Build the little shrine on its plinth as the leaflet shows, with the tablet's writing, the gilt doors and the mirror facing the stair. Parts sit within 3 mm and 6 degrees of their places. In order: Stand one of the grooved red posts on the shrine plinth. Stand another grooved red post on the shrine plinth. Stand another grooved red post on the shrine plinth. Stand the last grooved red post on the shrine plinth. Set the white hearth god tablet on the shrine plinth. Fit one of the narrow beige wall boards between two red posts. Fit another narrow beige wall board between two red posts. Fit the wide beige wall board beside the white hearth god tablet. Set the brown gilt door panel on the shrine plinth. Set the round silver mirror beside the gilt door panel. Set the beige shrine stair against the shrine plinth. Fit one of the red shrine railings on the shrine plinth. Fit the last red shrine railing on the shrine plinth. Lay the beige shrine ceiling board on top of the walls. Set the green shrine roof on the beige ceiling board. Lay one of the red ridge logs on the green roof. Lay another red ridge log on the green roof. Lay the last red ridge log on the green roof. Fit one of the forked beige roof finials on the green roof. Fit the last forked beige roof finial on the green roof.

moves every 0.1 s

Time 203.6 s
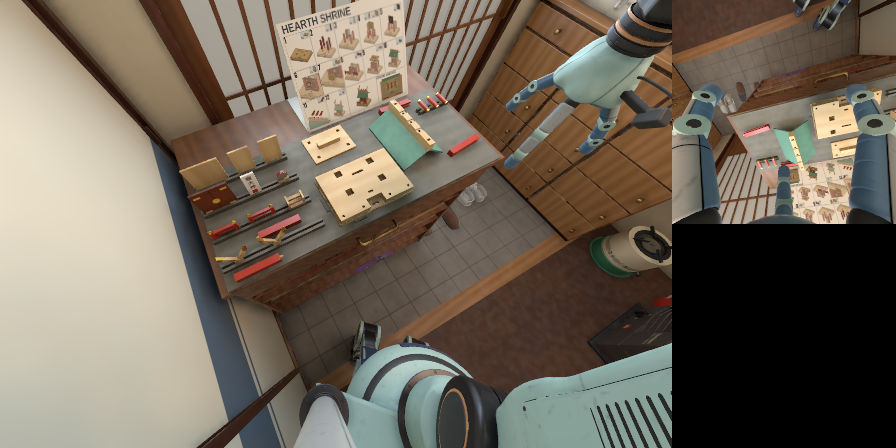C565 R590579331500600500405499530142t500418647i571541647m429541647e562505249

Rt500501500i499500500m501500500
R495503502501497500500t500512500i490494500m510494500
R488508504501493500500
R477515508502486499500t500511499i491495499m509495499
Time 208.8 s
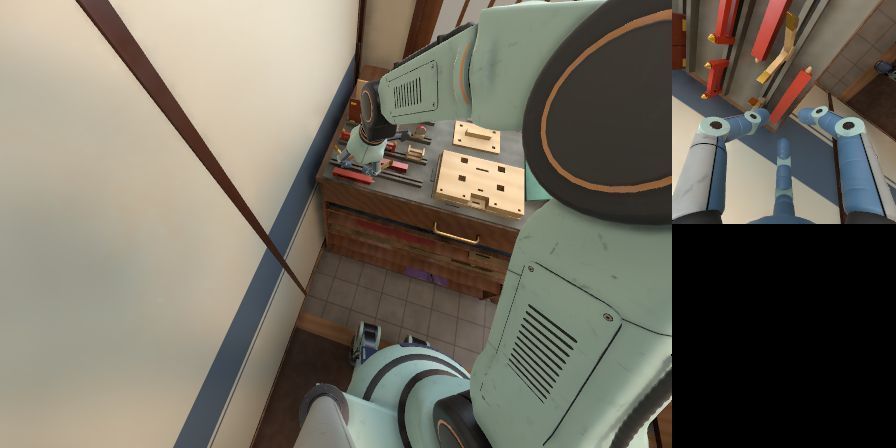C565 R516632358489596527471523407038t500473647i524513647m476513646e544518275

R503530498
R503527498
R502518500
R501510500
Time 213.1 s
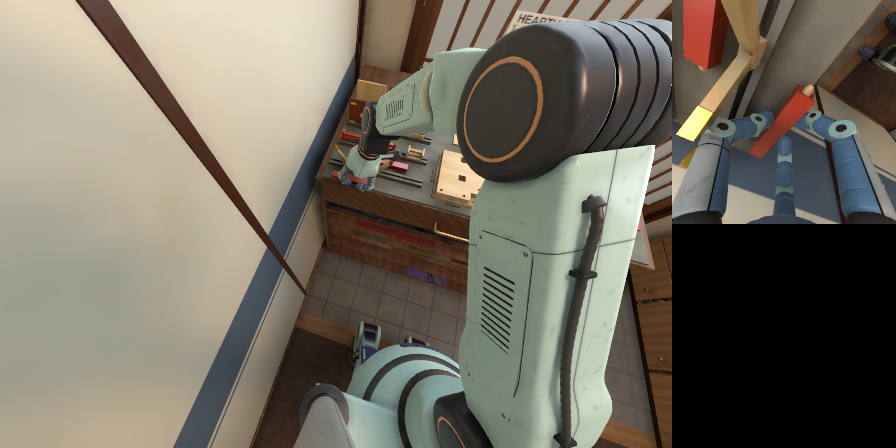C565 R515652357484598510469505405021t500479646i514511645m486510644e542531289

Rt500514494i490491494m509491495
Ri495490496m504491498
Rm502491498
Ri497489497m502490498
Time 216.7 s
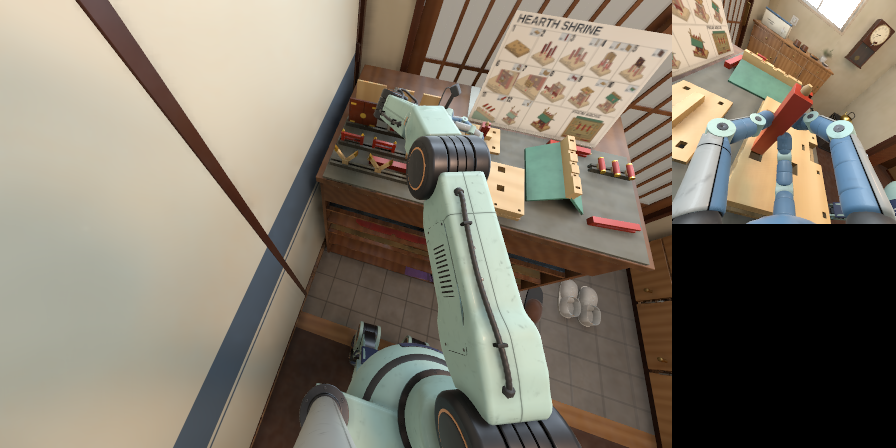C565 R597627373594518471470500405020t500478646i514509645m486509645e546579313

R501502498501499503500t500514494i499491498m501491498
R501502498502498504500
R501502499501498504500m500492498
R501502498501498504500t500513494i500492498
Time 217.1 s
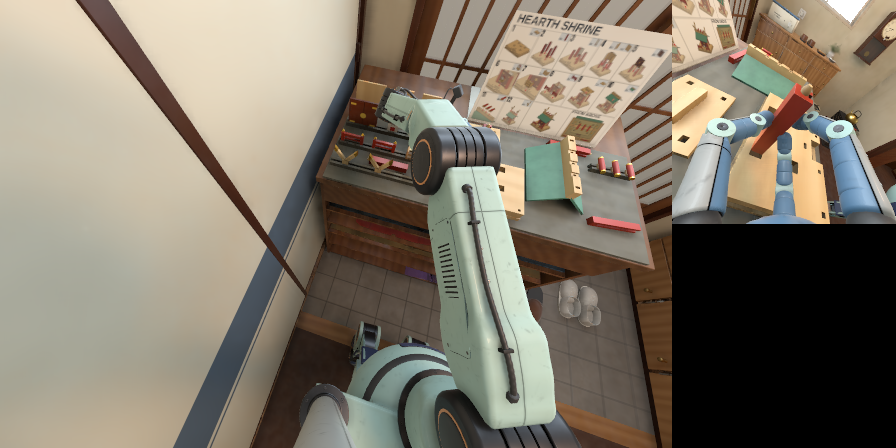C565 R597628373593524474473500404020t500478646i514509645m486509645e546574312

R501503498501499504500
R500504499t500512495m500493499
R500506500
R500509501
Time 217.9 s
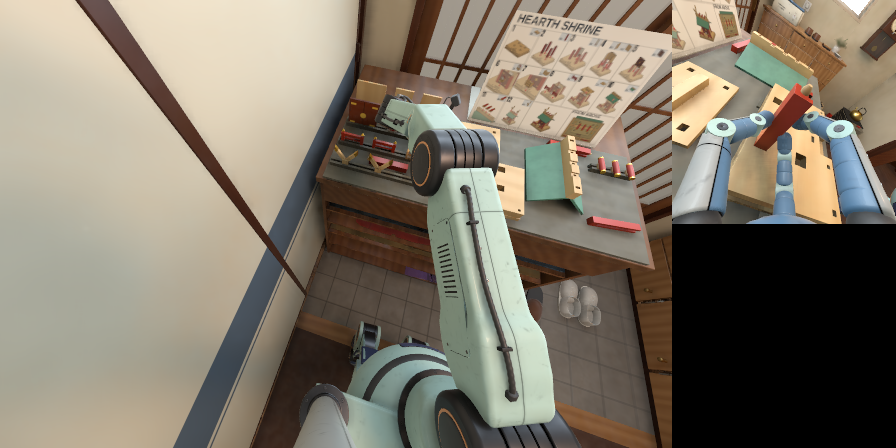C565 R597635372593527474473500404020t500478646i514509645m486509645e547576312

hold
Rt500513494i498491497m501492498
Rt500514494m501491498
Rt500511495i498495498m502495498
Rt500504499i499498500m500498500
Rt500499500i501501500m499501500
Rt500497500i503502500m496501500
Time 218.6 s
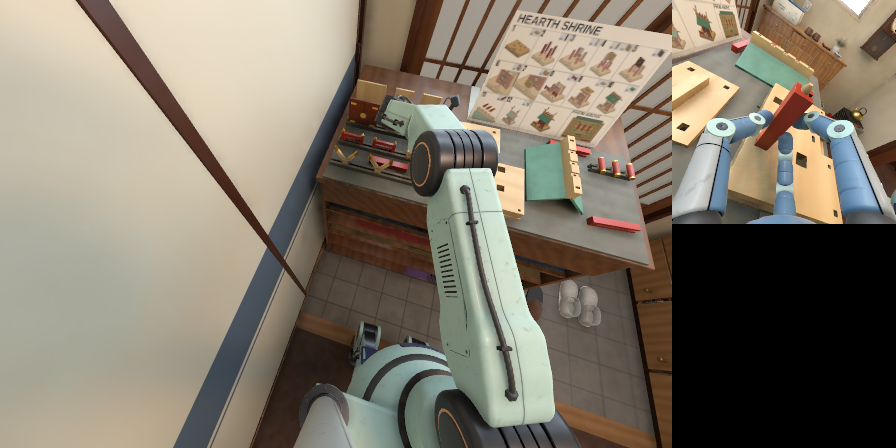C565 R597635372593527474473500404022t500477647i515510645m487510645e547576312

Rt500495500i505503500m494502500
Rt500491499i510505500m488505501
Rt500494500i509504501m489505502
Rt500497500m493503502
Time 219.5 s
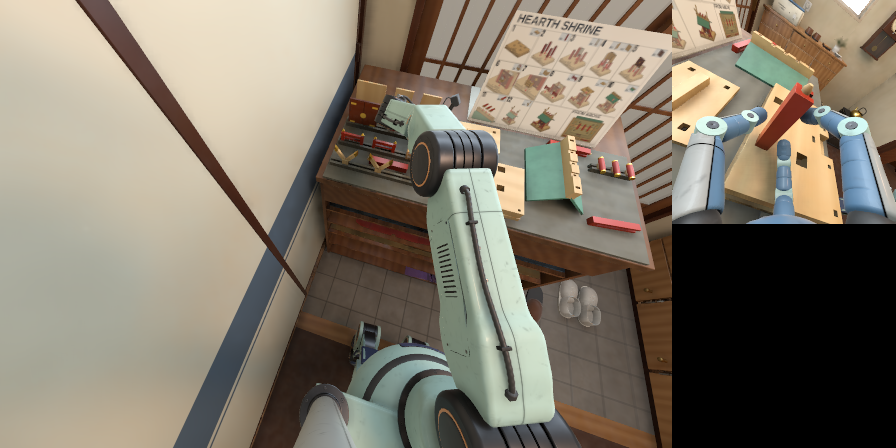C565 R597635372593527474473500404043t500470647i525515646m474515647e547576312

R494496502
R488491504501500501500
R484482504504503503500
R486474504509508507500
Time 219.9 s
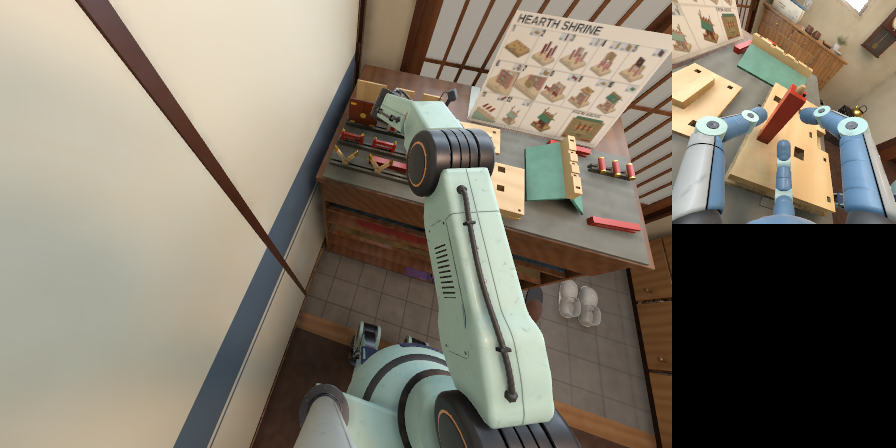C565 R593631374592529474472502404044t500470647i525515646m474515647e545575312

R496472503514512511500
R505471500517516513500
R509477499519517514500
R508483499520518514500
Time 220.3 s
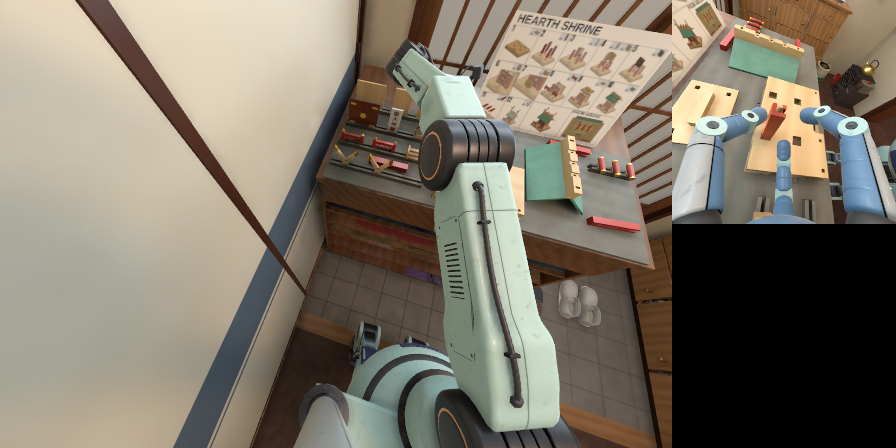C565 R592620374578553465450517415044t500470647i525515646m474515647e549569310

R508488499519519513500
R508491499518520512500
R509494499518520511500
R509496498518520511500
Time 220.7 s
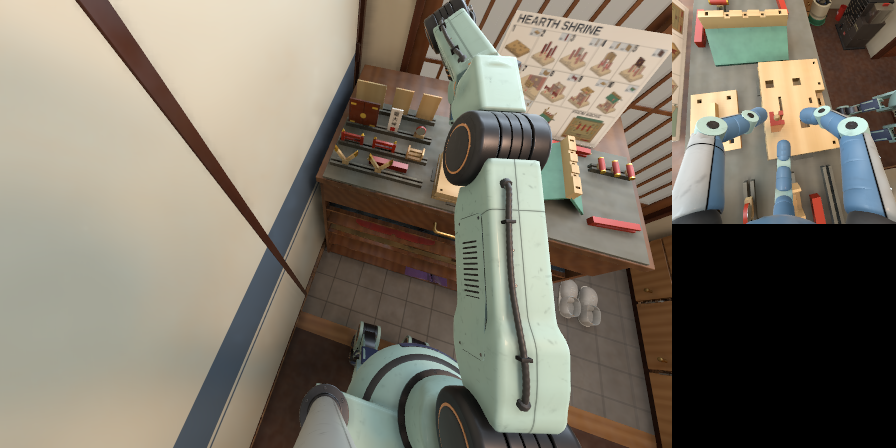C565 R595616374555575464424527440044t500470647i525515646m474515647e557565309

R508496498518521511500
R508496498518521511500
R508497498517521511500
R508497497517521511500
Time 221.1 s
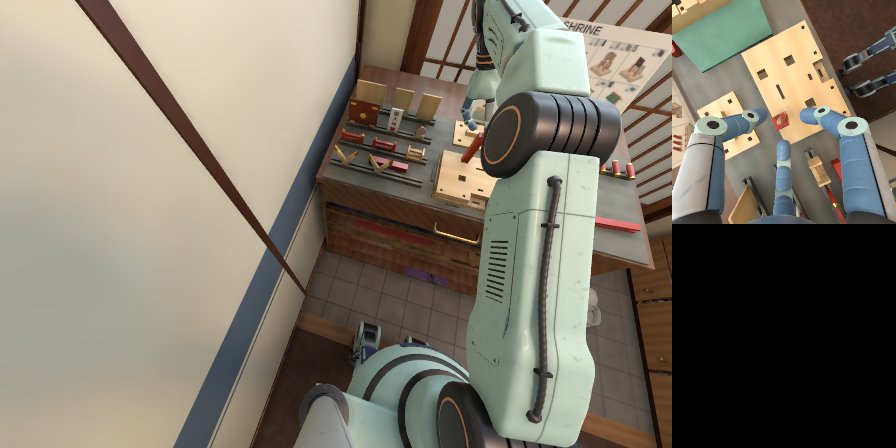C565 R598615373534589471408525470044t500470647i525515646m474515647e566555304

R508497497517522510500
R507496497516523510500
R507497498515522511500
R507498498514521510500
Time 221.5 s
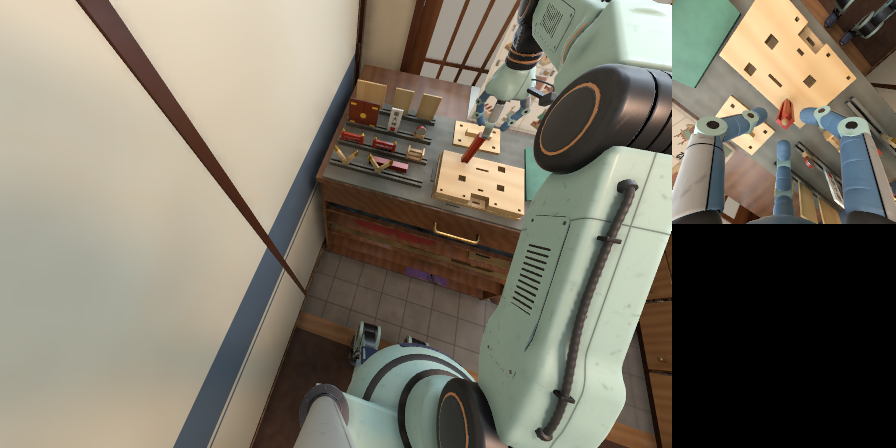C565 R601614373510599489401511512044t500470647i525515646m474515647e573542296

R506498498511517508500
R503498499508511506500
R501500499504505503500
hold
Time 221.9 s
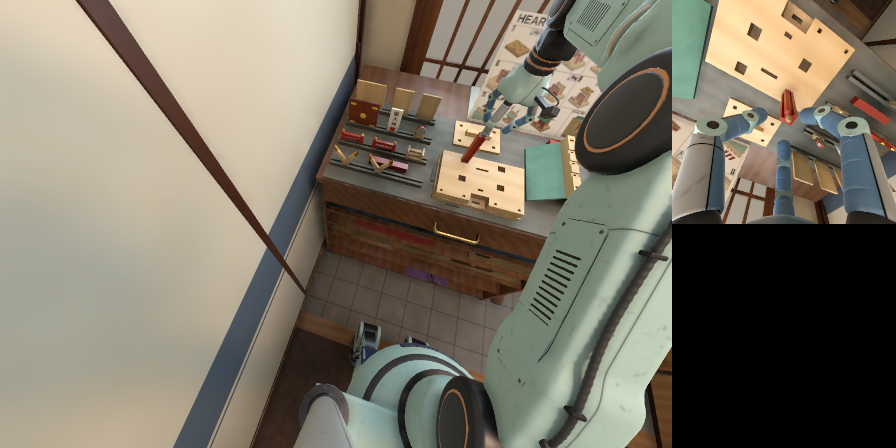C565 R602614373500600500405500531044t500470647i525515646m474515647e575536291

hold
hold
hold
R500506501t500502499i498499499m503499499
R500513502t500508498i492495498m510495497
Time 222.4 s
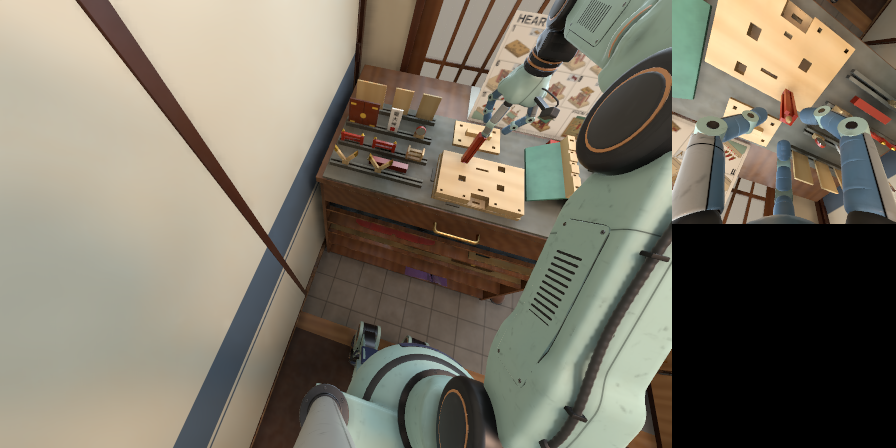C565 R602615373500600500405500531043t500470646i525515646m474515646e576537291

R500521502t500503499i497498499m504498499
R500525501t500507498i491495497m509494497
R500522500t500497502i503502502m496502502
R500514500t500497502
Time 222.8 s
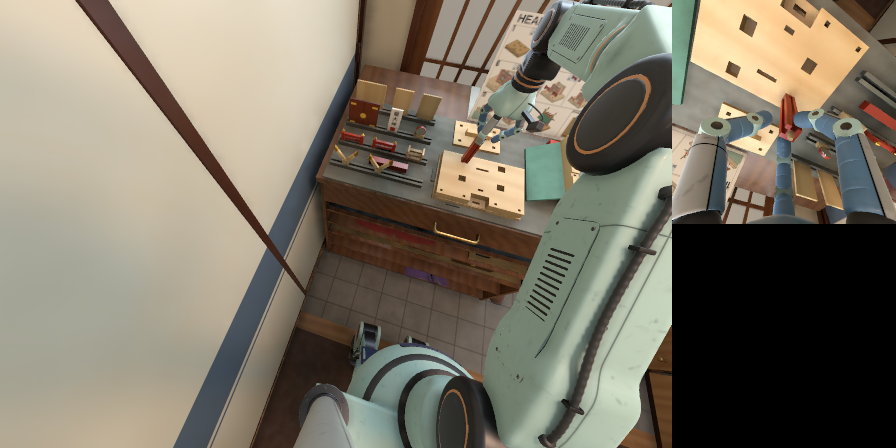C565 R602624373500600500405500531028t500476645i518511644m482510644e576539293

R500506500
hold
R500500500
hold
Rt500506500i495497500m505498500
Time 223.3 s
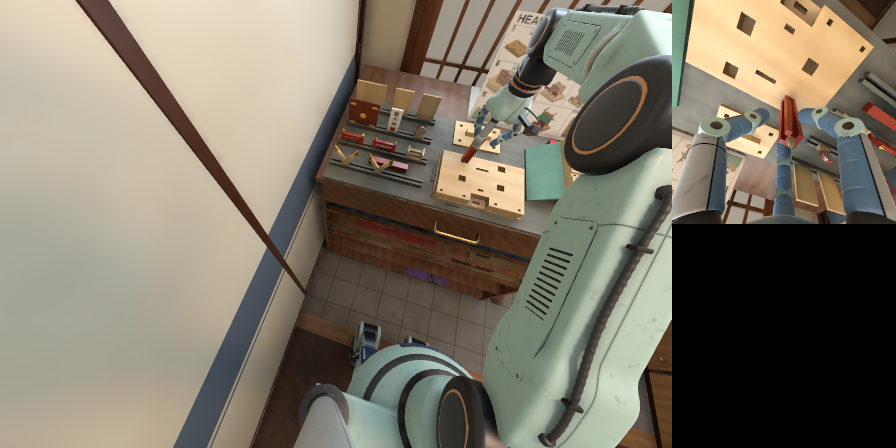C565 R602626373500600500405500531039t500472647i523514647m476514647e576540293

hold
Rt500506500m505497500
Rt500506500i495497500m505497500
Rt500506500i495497500m505497500
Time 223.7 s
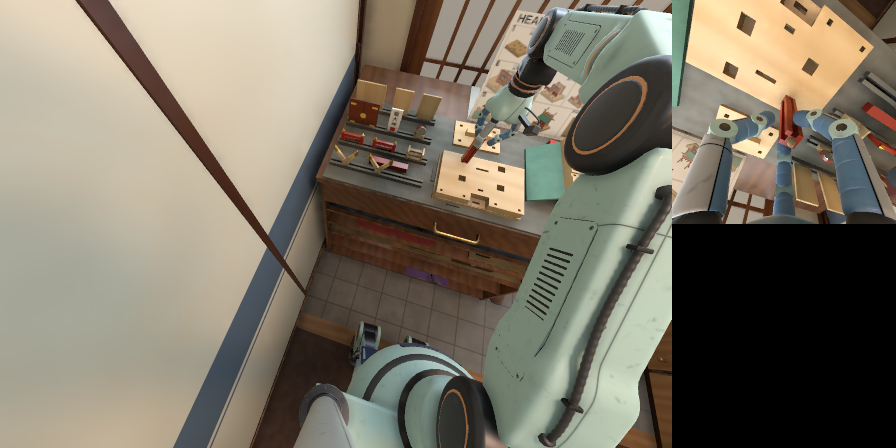C565 R602626373500600500405500531024t500481647i518510647m482511647e576540293

Rt500506500i495497500m505497500
Rt500506500i495497500m505497500
Rt500506499i494497499m500500499
Rt500506500i498500499
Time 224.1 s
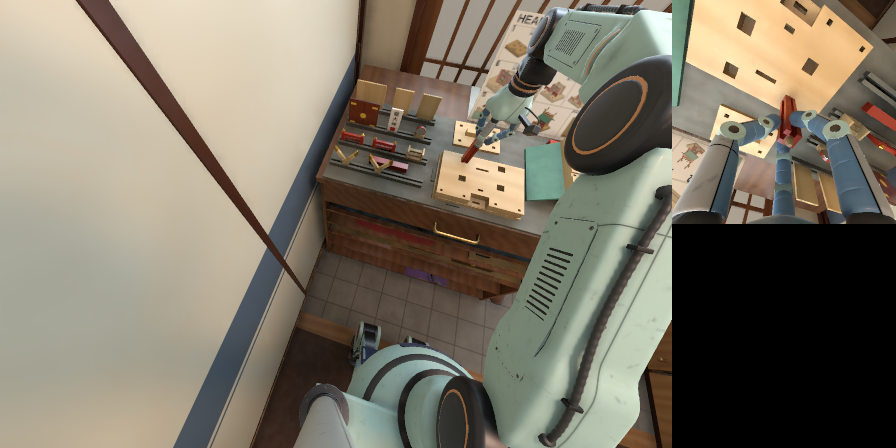C565 R602626373500600500405500531016t500488647i515507648m483509647e576540293

Rt500505500m500501499
Rt500505500
Rt500506500
Rt500505497i491495496m509496496
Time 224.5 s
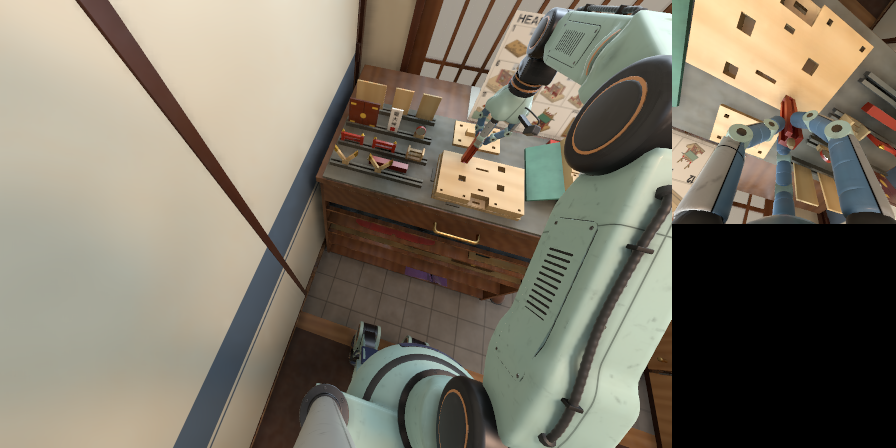C565 R602626373500600500405500531013t500494647i515509647m482510647e576540293

Rt500510493i483490490m516491491
Rt500513490i477486485m521488487
Ri478488486m520490488
Rm519491490
Rt500512493i479489487
Rm519492490
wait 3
R500499500
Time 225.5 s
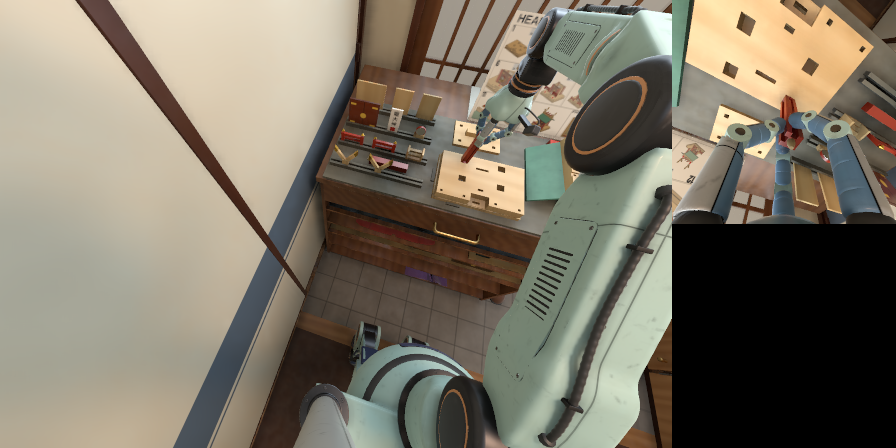C565 R602626373500600500405500531009t500495645i514507646m485507645e576540293

R500492500
R501485500501502500500
R506483498500510500500
R511485495500519500500
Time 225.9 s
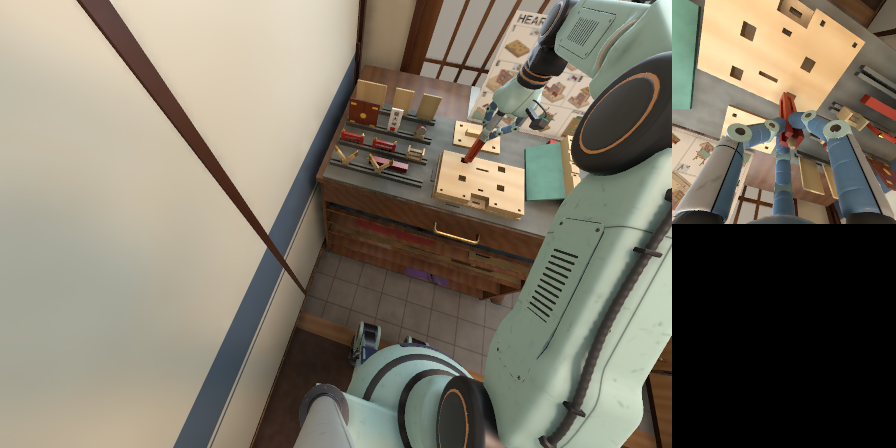C565 R604620373500600500409500541009t500495645i514507646m485507645e576538292

R513491494500525500500
R514496493500528501500i478489487m519493490
R515499494499529501500
R516499494499529500500
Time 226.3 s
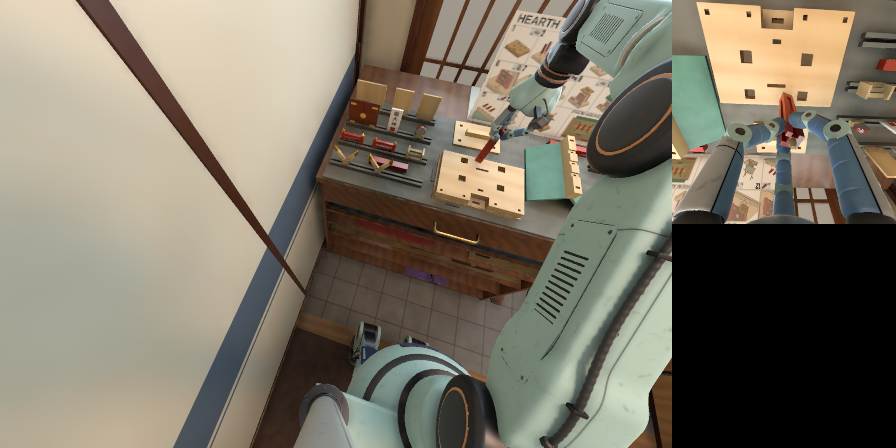C565 R610618370499600500434499575009t500495645i514506646m486508645e579538290

R515500494500529499500
R515500493500529500500
R515499493500528500500
R516499494500529500500
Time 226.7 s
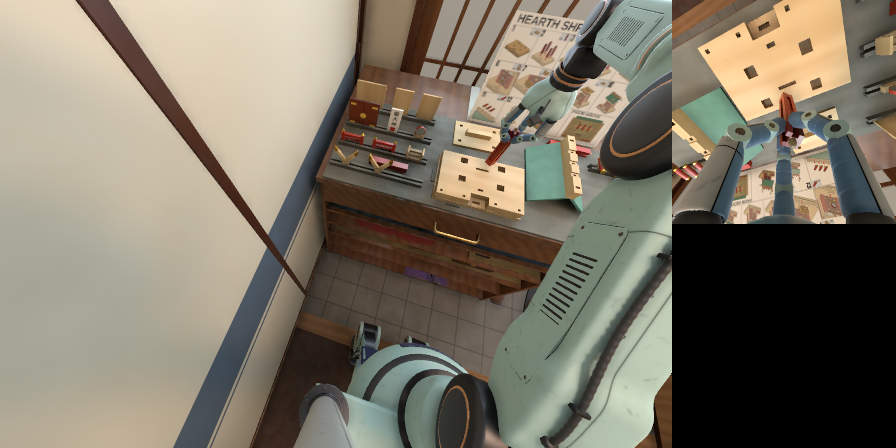C565 R617618367499600500472499596009t500495645i514506646m486508645e582537289

R515499494500529500500
R515499494499529500500t501511493i477490486
R515499493499529500500
R514501494500527500500
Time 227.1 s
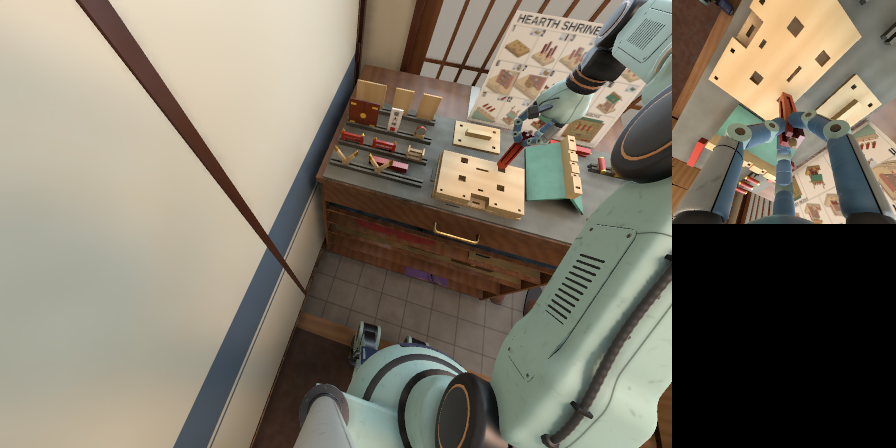C565 R623617364499600500516500599009t500495645i514506646m486508645e585538288

R510504496500519500500
R505506497500510500500
R502505499500505500500t501511494m518492490
hold
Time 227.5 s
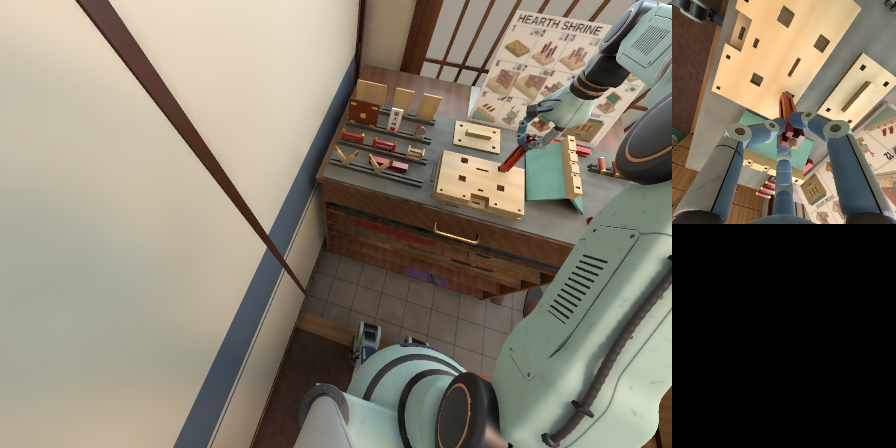C565 R626619363499600500531500595009t500495645i514506646m486508645e586538288

hold
hold
Rt501511494i476491486
Rt501511494
Rt501511494
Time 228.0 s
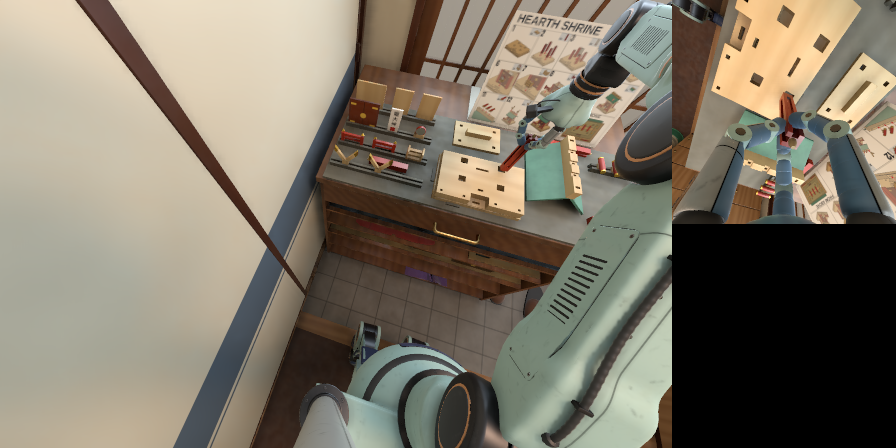C565 R626619363499600500531500595009t500495645i514507646m485508645e586539288

Rt501510494i476490485
Rt501510494
R500500500501501500500t501510494
R500501499502503499500t502510494
R499501499502505499500t502510494
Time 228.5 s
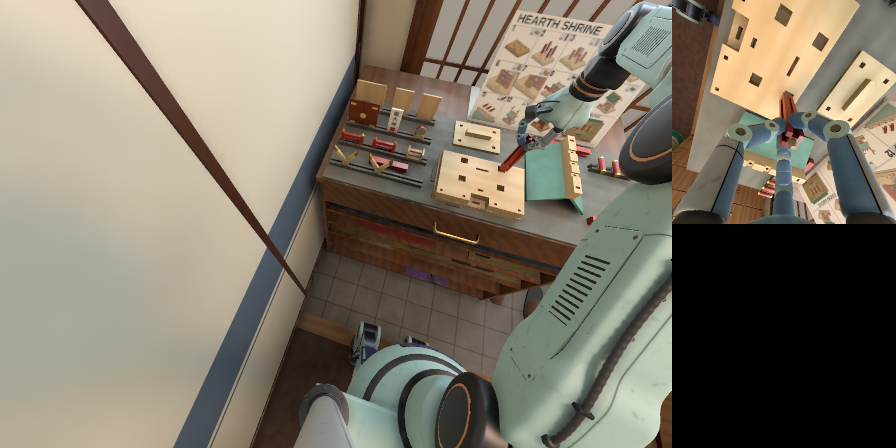C565 R626620363500600502533498594009t500495645i514507646m485508645e586538287

R499500499503506500500t502510494
R500500499503505500500t502510494
R500501499502504500500t502510494
R500504500501502500500t502510494
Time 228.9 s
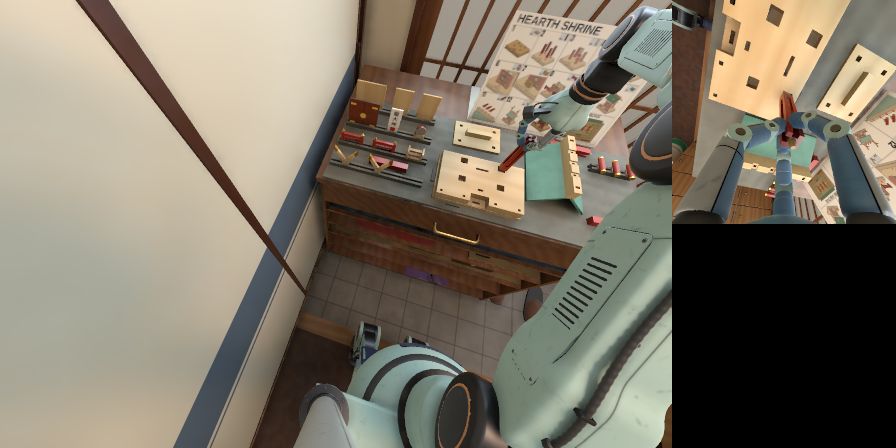C565 R625620363500600505540495592009t500495645i514507646m485508645e586535285

R500507500t502510494
R500509500t502510494
R500510500t502510494i475490485
R500511500t502510494
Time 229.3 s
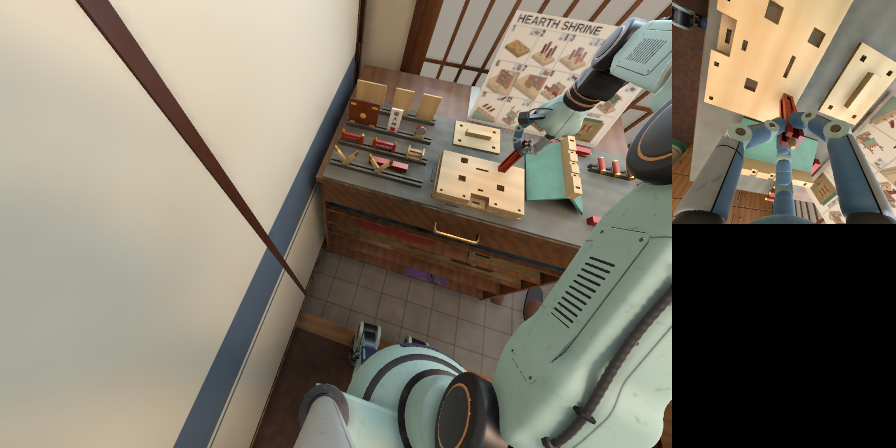C565 R626624363500600505540495591009t500495645i514507646m485508645e586536286

R500510500t502510494
R500506500t502510494
Rt502510494
Rt502510494
Rt502510494
Rt501507496i481492489m514494493
Rt500502499i493497497m505498498
Rt500499500i501501500m499501500
Rt500497500i503502500m497502500
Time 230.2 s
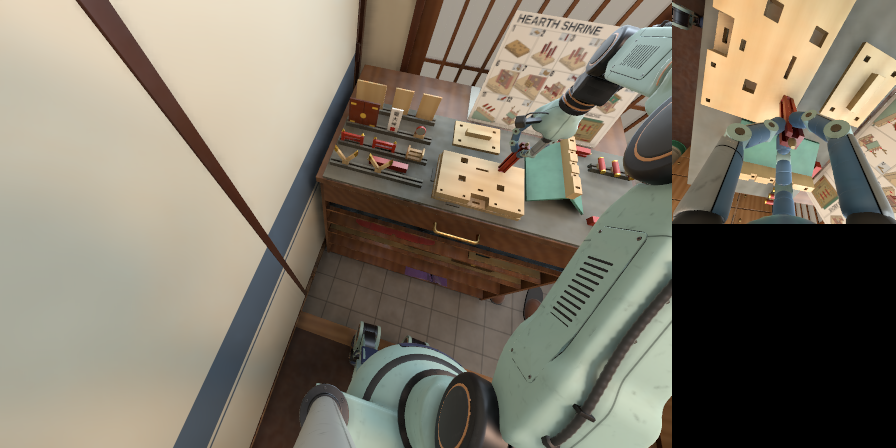C565 R626626363500600505540495591011t500494645i515507647m484508646e586537286

Rt500495500i504503500m496502500
Rt500479500i511507499m488508500
Rt500482501i510507500m489507501
Ri504504500m495503501
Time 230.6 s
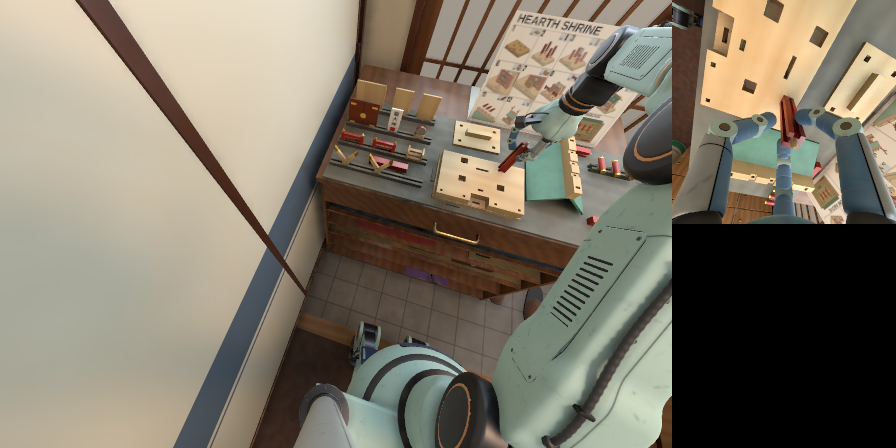C565 R626626363500600505540495591036t500477646i524513646m475514646e586537286

Rm502499501
Ri498499500
hold
hold
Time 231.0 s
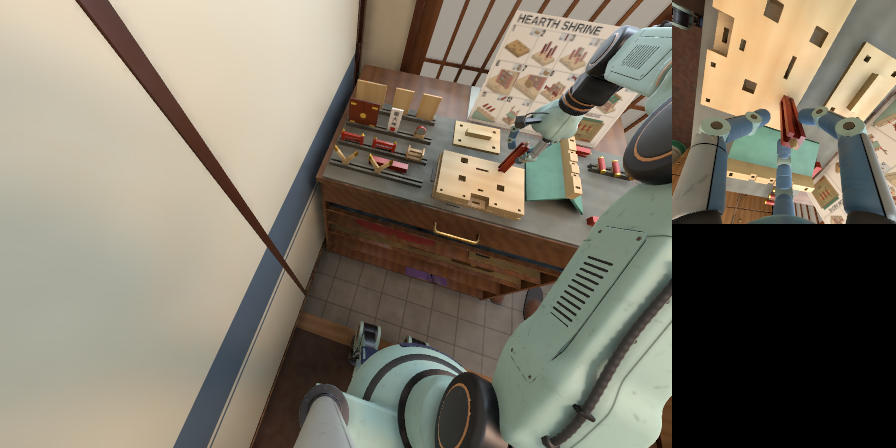C565 R626626363500600505540495591037t500474646i523513646m477513647e586537286

hold
hold
R500499500
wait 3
R500499500
R500493500
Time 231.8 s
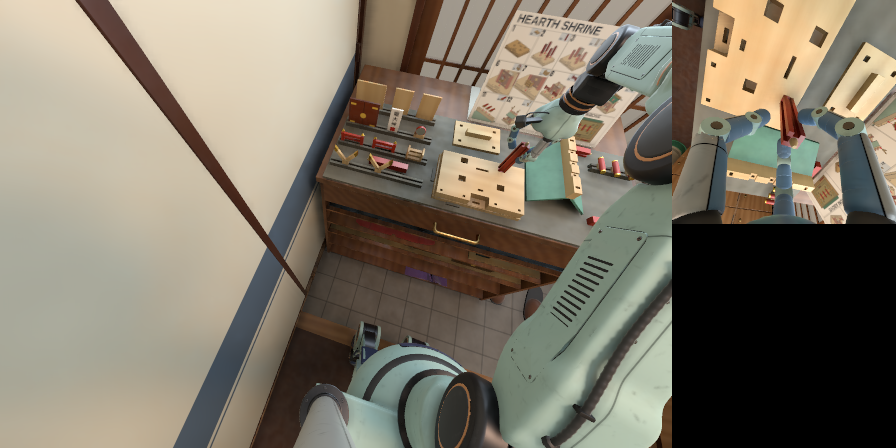C565 R626626363500600505540495591037t500474646i523513646m477513647e586537286

R499485500
R493474500
R486467501499500500500
R472476504497499500500
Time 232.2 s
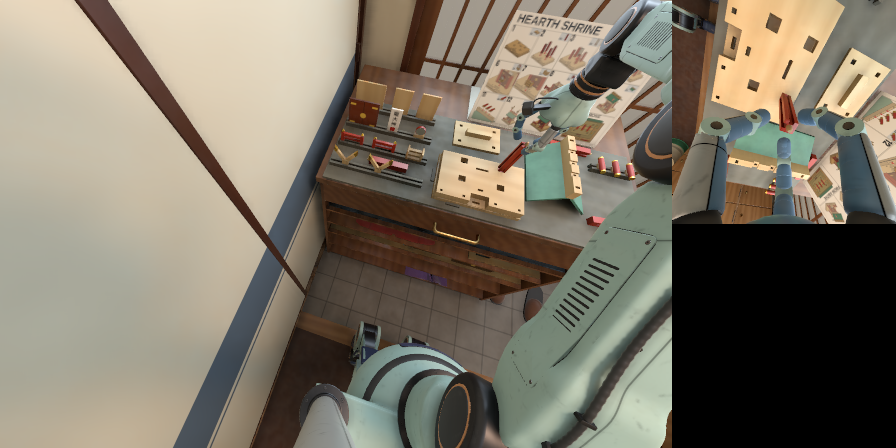C565 R623617363500600505540495591037t500474646i523513646m477513647e583533284

R459492508496498501500
R453505510496498501500
R451511510496498501500
R452513510496498500500
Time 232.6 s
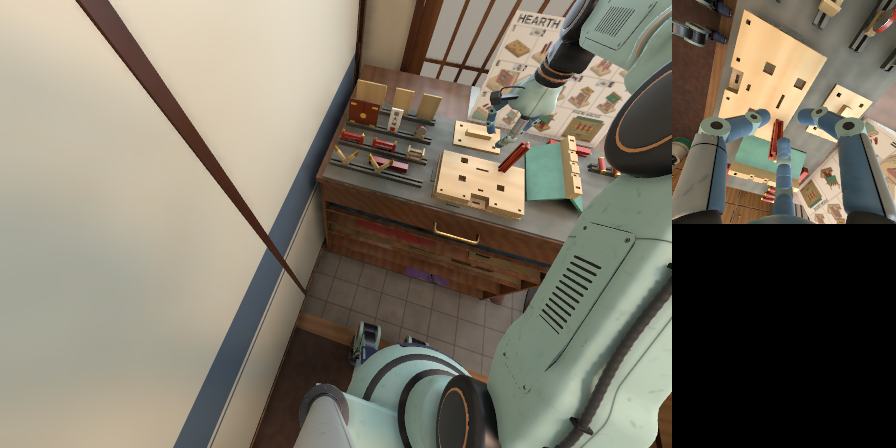C565 R603616367499600499537501593037t500474646i523513646m477513647e576532287

R452514510496498500500
R453514510496499500500
R453513509496499500500
R452513509497498500500
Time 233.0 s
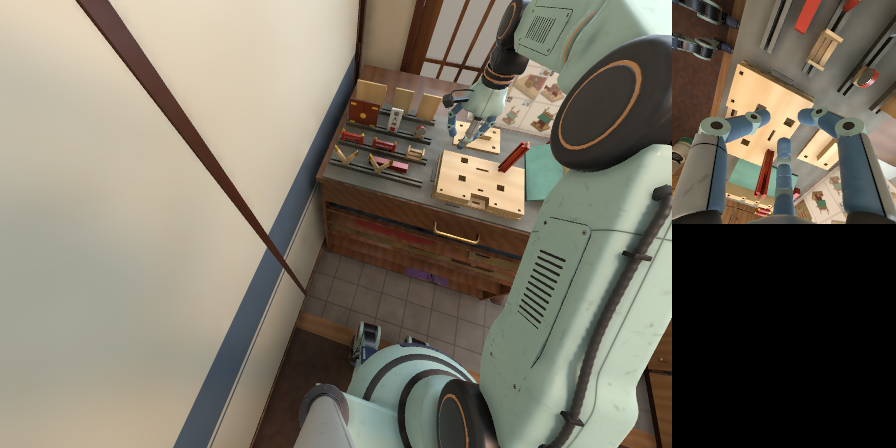C565 R582622370500600493536507593037t500474646i523513646m477513647e567536292

R451513510497498499500
R452514510497498498500
R452514510497498498500
R452514510497498499500
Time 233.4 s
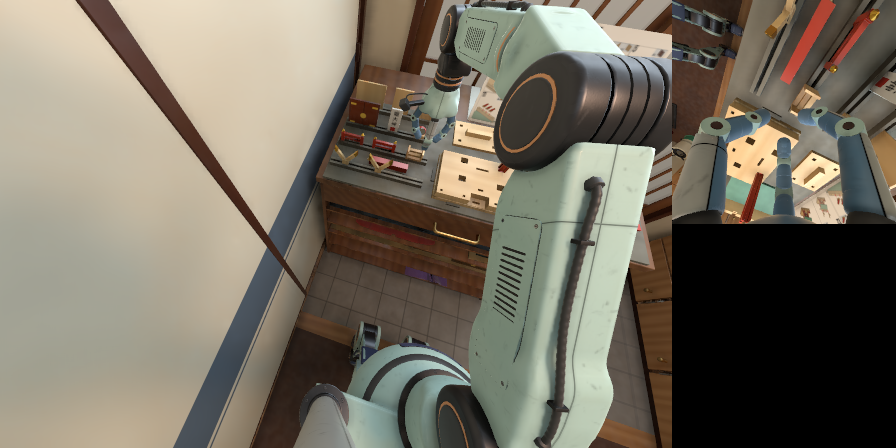C565 R561627375503599488533510594037t500474646i523513646m477513647e557541298

R452515510497498498500
R456518509498498498500
R460522508498499498500
R472520506
